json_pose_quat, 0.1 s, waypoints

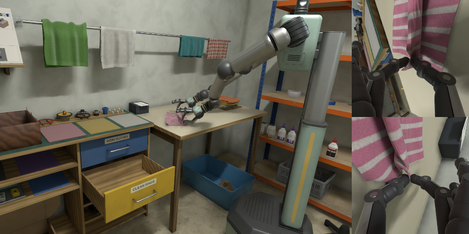R 796 -174 800, 75 32 -58, 54 21 81, 0, tips 0 -10 144, 23 78 145, 0 6 145, -23 78 145. L 651 60 802, 78 25 -58, -53 -24 -81, 0, tips 0 10 145, 23 -82 143, 0 -8 146, -23 -82 144. Base. Camera 84 1497 1286, 39 -88 -29, -91 -42 6
{"right": {"position": [0.796, -0.174, 0.800], "rotation": [0.248, 0.500, 0.736, 0.384], "gripper": 0.000, "thumb": [0.000, -0.010, 0.144], "index": [0.023, 0.078, 0.145], "middle": [0.000, 0.006, 0.145], "ring": [-0.023, 0.078, 0.145]}, "left": {"position": [0.651, 0.060, 0.802], "rotation": [0.361, -0.736, 0.497, -0.283], "gripper": 0.000, "thumb": [0.000, 0.010, 0.145], "index": [0.023, -0.082, 0.143], "middle": [0.000, -0.008, 0.146], "ring": [-0.023, -0.082, 0.144]}, "base": [0.000, 0.000, 0.000]}

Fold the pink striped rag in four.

{"right": {"position": [0.793, -0.176, 0.796], "rotation": [0.251, 0.503, 0.734, 0.382], "thumb": [0.000, 0.000, 0.139], "middle": [0.000, -0.007, 0.139], "ring": [-0.023, 0.079, 0.145]}, "left": {"position": [0.648, 0.057, 0.798], "rotation": [0.358, -0.734, 0.501, -0.286], "thumb": [0.000, 0.005, 0.143], "index": [0.023, -0.081, 0.143], "middle": [0.000, -0.002, 0.143], "ring": [-0.023, -0.081, 0.143]}}
